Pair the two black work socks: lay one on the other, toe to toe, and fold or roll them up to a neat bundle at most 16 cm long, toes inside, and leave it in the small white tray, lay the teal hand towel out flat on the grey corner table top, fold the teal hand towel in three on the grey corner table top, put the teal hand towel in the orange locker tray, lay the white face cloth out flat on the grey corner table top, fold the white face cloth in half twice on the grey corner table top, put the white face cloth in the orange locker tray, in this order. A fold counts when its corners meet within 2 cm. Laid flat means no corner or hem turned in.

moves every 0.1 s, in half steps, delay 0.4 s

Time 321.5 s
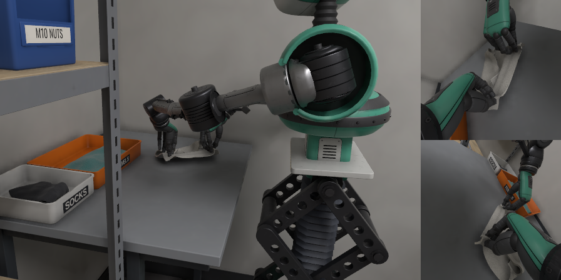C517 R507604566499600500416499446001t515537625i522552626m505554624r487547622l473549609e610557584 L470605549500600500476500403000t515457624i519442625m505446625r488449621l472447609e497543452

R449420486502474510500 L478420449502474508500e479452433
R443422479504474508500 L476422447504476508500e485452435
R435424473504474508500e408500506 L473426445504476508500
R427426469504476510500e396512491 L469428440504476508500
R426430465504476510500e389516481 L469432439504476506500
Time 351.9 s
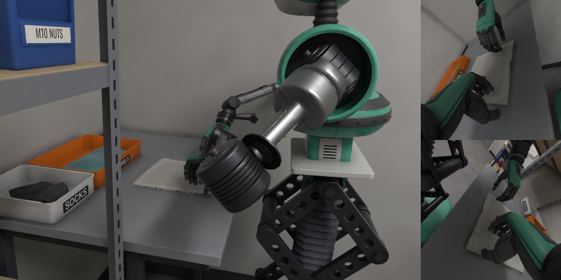C517 R511609542485599502465496406045t515517624i521577625m504577625r487576622l473579609e595536599 L502611491490599507536510407044t515483624i521424625m504424625r488423622l472421609e512555380

R485460527496520498500 L475454481500492498500
R478474533494530498500 L467472482500486496500
R472484539494536496500 L461482482500484494500
R470488543494538496500 L457486482500484496500
R470490543494538496500 L457488482500482496500
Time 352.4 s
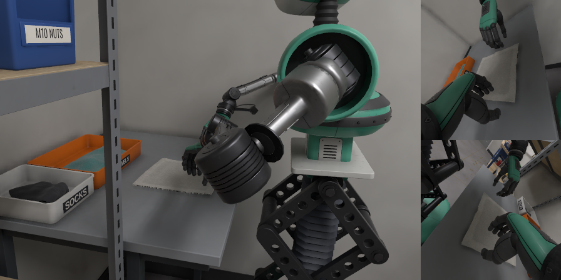C517 R511600545486599501462496408045t515517624i521577625m504577625r487577621l473579609e595526601 L500601487490599507537510408044t515483624i521424625m504424625r488423622l472421609e511550376

R472490541492538496500 L457488482500482496500
R472488541492538496500 L457486482500484496500
R470488541494538496500 L457486482500484496500
R470490541494538496500 L457488480500482496500
R472490539494536496500 L459490482500484496500
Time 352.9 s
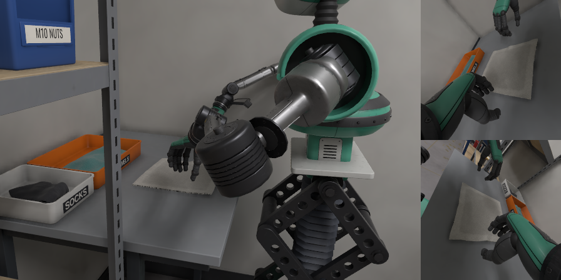C517 R503596556491600499432493427045t515517624i521577625m504577625r487577621l473579609e594516602 L489597482494600506552508415044t515483624i521424625m504424625r488423622l472421609e511545373

R483492525496524498500 L472492489500490498500
R494496510
hold
hold
hold
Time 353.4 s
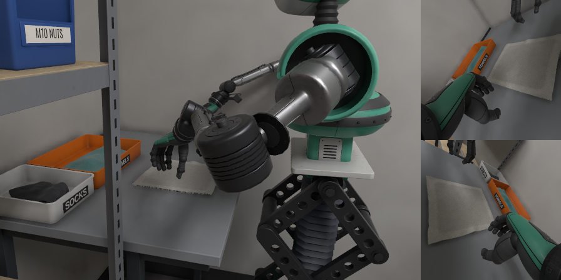C517 R497594565494600496414493450045t515517624i521577625m504577625r487577621l473579609e594515602 L479594478496600505562507422044t515483624i521424625m504424625r488423622l472421609e511543372

hold
hold
R502500498
hold
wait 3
R500500500e502512502
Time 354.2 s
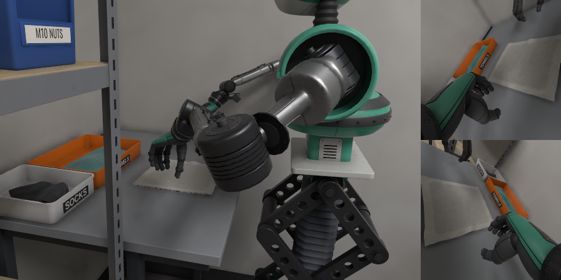C517 R496594565494600496413493452045t515517624i521577625m504577625r487577621l473579609e593514602 L479594478496600505563507422044t515483624i521424625m504424625r488423622l472421609e511543372

Re506516500 Le500496500
hold
R500500498
hold
R498500498
Re502512500 Le500502500
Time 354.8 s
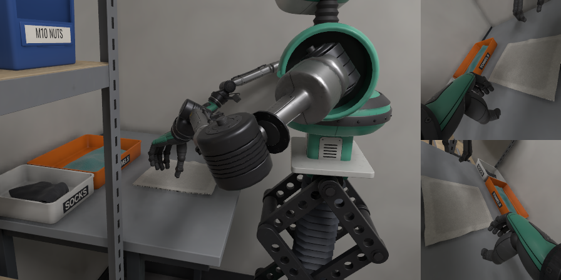C517 R496594565493600496413492452045t515517624i521577625m504577625r487577621l473579609e594516602 L479594478496600505563507422044t515483624i521424625m504424625r488423622l472421609e511542372

hold
hold
hold
hold
hold
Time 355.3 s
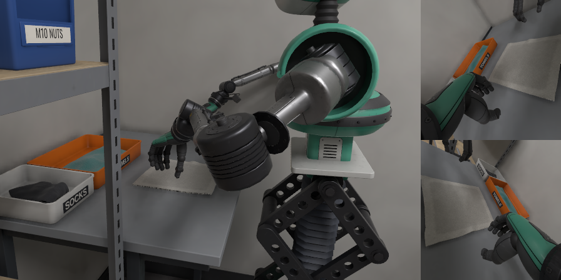C517 R496594565494600496413493452045t515517624i521577625m504577625r487577621l473579609e594517602 L479594478496600505563507422044t515483624i521424625m504424625r488423622l472421609e511542372

R495506488498514498500 L499508516500486498500
R489514475496530498500 L501516532502472494500
R485518469494538498500 L502520540504464492500
R485518469494540498500 L500520540504464494500
R487518469494540498500 L500520540504464494500
R487516469494540498500 L502520540504464494500
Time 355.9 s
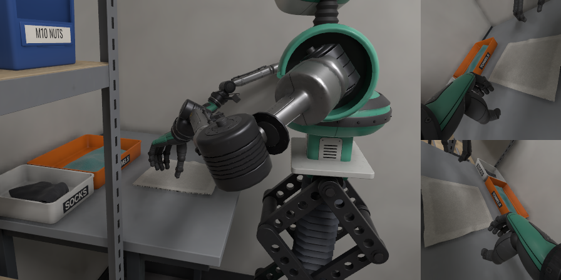C517 R496595564494600496410493457045t515517624i521577625m504577625r487577621l473579609e594520602 L479595480497600505567506426044t515483624i521424625m504424625r488423622l472421609e509546376

R485516471494540498500 L502520540504464494500
R485516469492540498500 L502520540502466494500
R487518469492540498500 L502520540502466494500
R487516471494536498500 L500518538504468494500
R493510482498524498500 L501512524502478496500
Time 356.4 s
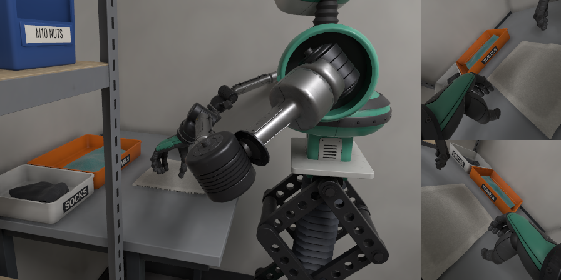C517 R493599557495600493401494487045t515517624i521577625m504577625r487577621l473579609e591528601 L479600489501600508586504448044t515483624i521424625m504424625r488423622l472421609e507555386

R496504492
hold
L500500500
R500504500 L500504500
R498526498 L498526504e500500500
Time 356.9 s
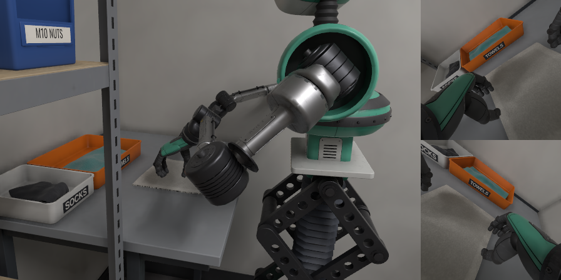C517 R489603550494599489402496518045t515517624i521577625m504577625r487577621l473579609e586542598 L479604499504599511596499473044t515483624i521424625m504424625r488423622l472421609e506563400

R498548496 L498548506
R498556496 L498554504
R498548498 L500548500
R500528498 L502530500
R502510500
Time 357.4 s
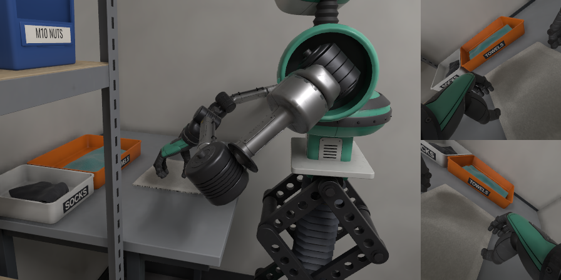C517 R489605550494599490402496519045t515517624i521577625m504577625r487577621l473579609e586544597 L479606499504599511597499474044t515483624i521424625m504424625r488423622l472421609e506563401

Rt501501500
hold
Rt500503500i500498500m500498500r500497500l500497500 Lt500497500i500502500m500502500r500503500l500503500
Rt500504500i500496500m500496500r500495500l500495500 Lt500495500i500505500m500504500r500505500l500505500
Rm500496500r500495500l500495500 Lr500505500l500505500
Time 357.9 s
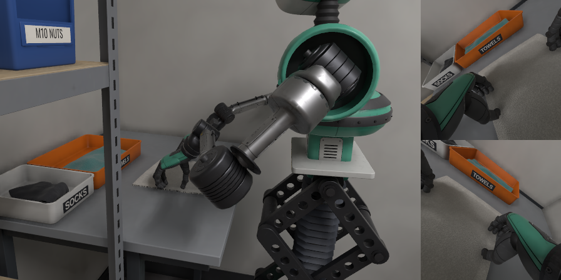C517 R489614549494599490402496519044t514517624i521577625m504577625r487577621l473579609e586549595 L479615500503599511597500474044t515483624i521424625m504424625r488423622l472421609e508566402

Rt500504500i500496500m500496500r500495500l500495500 L500506500i500505500m500504501r500505500l500505500
Ri500496500m500496500r500495500l500495500 Lt500496500i500505500m500504501r500505500l500505500
Rt500504500m500496500r500495500l500495500 Lt500496500i500505500m500504501r500505500l500505500
Ri500496500m500496500r500495500l500495500 Lt500496500i500505500m500504500r500505500l500505500
Rt500504500m500496500r500495500l500495500 Lt500495500i500505500m500504500r500505500l500505500
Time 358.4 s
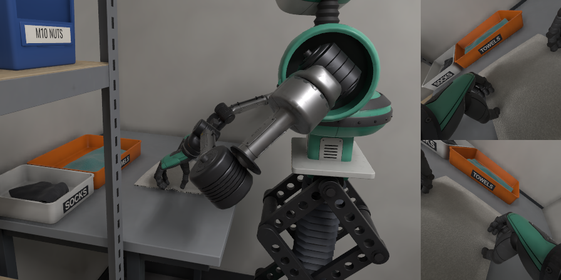C517 R489614549494599489402496519038t515520624i521572625m504573625r488571621l472573609e586549595 L479615500503599511597500474037t515480624i521429625m504428625r488429622l472427609e508566402

Rt500504500i500496500m500496500r500495500l500495500 Lt500495500i500505500m500504500r500505500l500505500
Rt500504500i500496500m500496500r500495500l500495500 L500508498t500495500i500505500m500504501r500505500l500506500
Rt500504500i500496500m500496500r500495500l500495500 Lt500494500i500506500m500504501r500505500l500506500
Rt500505500i500496500m500496500r500495500l500495500 Lt500494500i500506500m500504501r500505500l500506500
Rt500505500i500496500r500495500l500495500 Lt500494500i500506500m500504501r500505500l501506500
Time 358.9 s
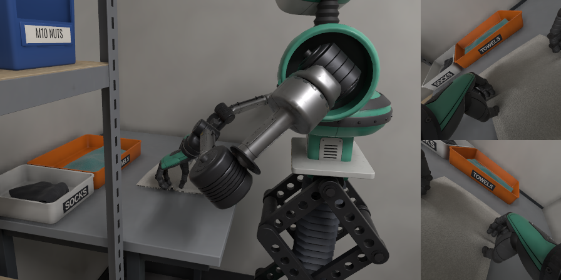C517 R489614549494599489402496519030t515522624i521567625m504567625r488563622l472565609e586549595 L479615500503599511597500474026t515476624i521436626m504434625r488436622l472434609e508566402

Rt500505500i500496500m500496500r500495500l500495500 Lt500494500i500506500m500504501r500505500l501506500
Rt500505500i500496500m500497501r500495500l500495500 Lt500494499i500507499m500505500r500505500l500506500
Rt500506500i500496500m500496501r500495500l500495500 Lt500493500i500507499m500505500r500505500l500506500
Rt500506500i500496500m500496500r500495500l500495500 Lt500493499i500506498m500505500r500505500
Rt500506500i500495500m500495500r500496500l501496500 Lt500497499i500506498m500503500r500505500
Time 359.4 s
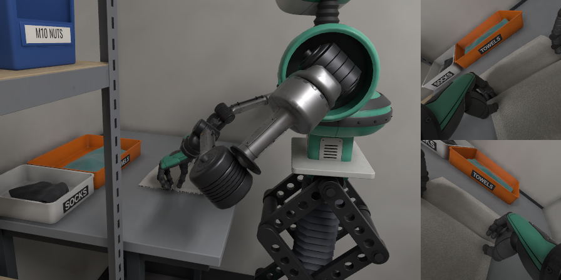C517 R489614549494599489402496519020t515527624i521561625m504562625r487555622l472557609e586549595 L479615500503599512597500474012t515469625i521444626m504441625r488444622l472444609e508566401

Rt499506500i500495500m500495500 Lt501481494i499510496m500504498
Rt499503500i500495500m500495500 Lt503468487i498516493m501508496
Ri500494499m500499499l500499500 Lt505458479i497521490m501510495
Ri500494499 Li498522489
Rt500512497m500496499 Li500523489
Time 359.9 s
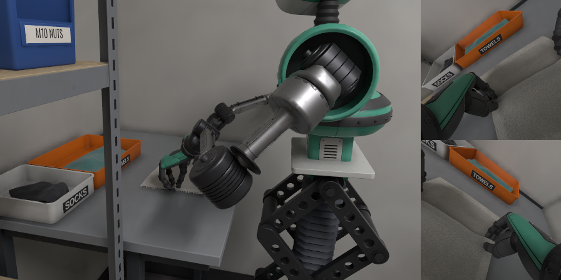C517 R489614549494599490402496519009t516532625i521555626m504557626r487548622l472550609e586549595 L479614500503599512597500474005t515468625i522450625m504445626r488452622l472451609e508566401

Rt502526491i498490495m500492497 Lm500508496
R500508502t504538482i498483491m500488495
Rt504541479i498480490m501487494
R500508502t504538480 Li498524488
hold
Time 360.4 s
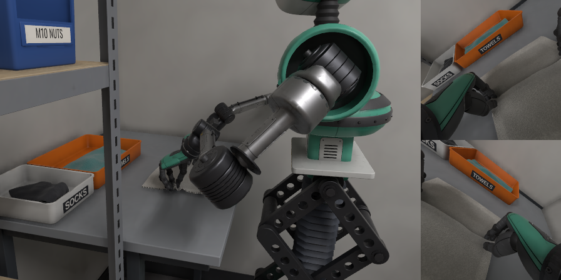C517 R489614549494599489402496519005t516533625i522550626m504556626r487547622l473549609e586549595 L479615500503599512597500474000t515463624i521448626m505448624r488453622l473451609e508566401

Rt504538480i498477489
Rm500490495
hold
hold
hold
hold
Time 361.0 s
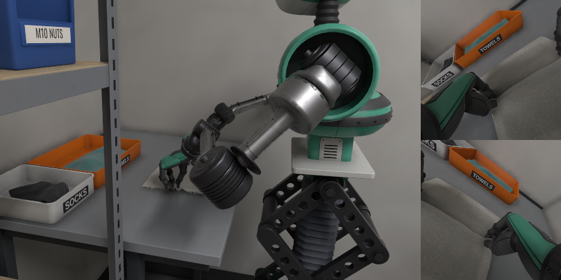C517 R489614549494599490402496519000t517537625i521552626m504551625r487547622l473549609e586549595 L479615500503599512597500474000t515463624i521448626m504448624r488453622l473451609e508566401

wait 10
R500480500 L498480500
R498454502 L496454500
R494434502 L490436502
R490430502500500502500 L486432501500500502500e478476503
R476424501500500508500 L474426503504500508500
R460420504501500514500 L456420504505500516500
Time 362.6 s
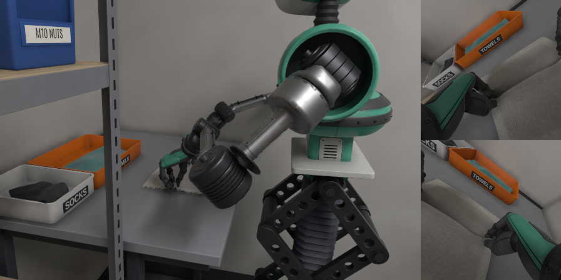C517 R489611549494599490402496519000t517537625i522552626m503550624r487547622l473549609e586548595 L479612500503599511597500474000t515463624i521448626m504448624r488453622l473451609e508565401

R444418505503500520500 L440420505505500522500
R432422507505500522500 L430422507507500526500
R424434508505500524500e462518490 L422432508507500528500e480472501
R415448512505500524500e459522486 L413446510507500528500e482474503
R409472516505500524500 L405472516507500524500e485484511
